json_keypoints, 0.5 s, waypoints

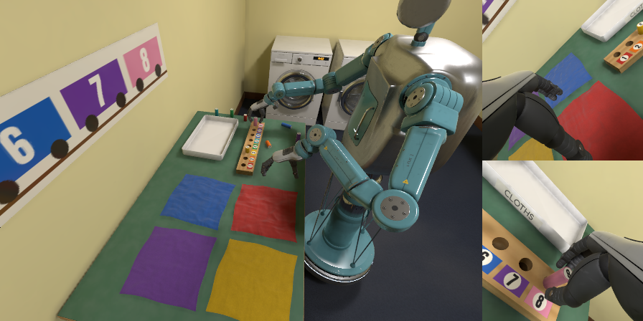R 577 -315 62, 3 -1 -100, 100 0 3, 37, tips 15 21 125, 21 73 126, 4 73 125. L 402 243 193, 0 0 -100, -100 0 0, 96, tips 15 12 123, 21 -106 124, 4 -106 125. Base. Camera 421 899 818, 15 -74 -66, -98 -20 1
{"right": {"points": [573.0, -313.3, 182.3, 548.4, -314.9, 61.5, 605.3, -314.9, 63.3], "thumb": [14.9, 21.1, 124.8], "index": [21.0, 73.1, 125.6], "middle": [3.8, 72.9, 125.2]}, "left": {"points": [402.0, 242.5, 313.2, 344.0, 242.5, 193.2, 460.0, 242.5, 193.2], "thumb": [15.2, 11.9, 123.1], "index": [21.2, -105.6, 124.3], "middle": [4.1, -106.2, 125.3]}, "base": [0.0, 0.0, 0.000]}

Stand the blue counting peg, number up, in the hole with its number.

{"right": {"points": [570.8, -313.7, 217.6, 546.0, -315.3, 96.8, 603.3, -315.2, 98.6], "thumb": [15.1, 20.8, 124.8], "index": [20.9, 73.2, 125.6], "middle": [3.9, 73.0, 125.1]}, "base": [0.0, 0.2, 0.000]}
